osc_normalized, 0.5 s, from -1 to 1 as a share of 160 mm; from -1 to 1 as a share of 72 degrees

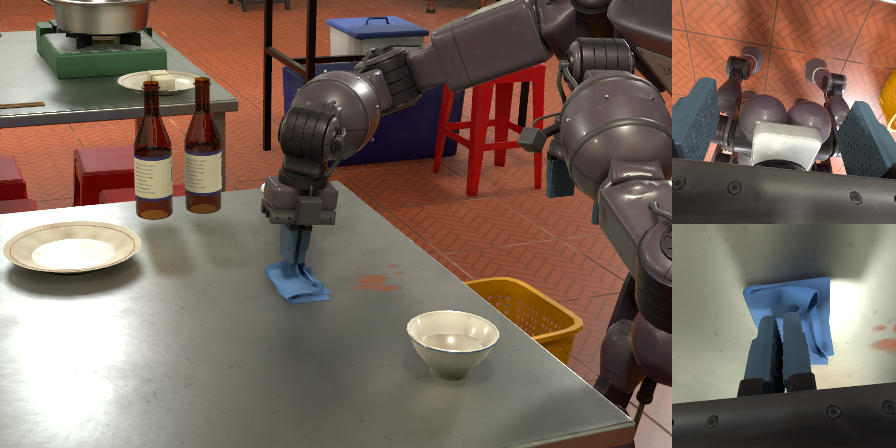R 789 -195 667, 12 -2 -99, -99 3 -12, 5. L 490 64 801, 0 0 -100, 0 -100 0, 94. Camera 1309 1191 1273, -36 -86 -36, -93 38 3

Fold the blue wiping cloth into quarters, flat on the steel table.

[0.045, -0.033, -0.201, 0.011, 0.102, -0.001, 0.65, 0.000, 0.001, 0.000, 0.000, 0.000, 0.000, -1.00]
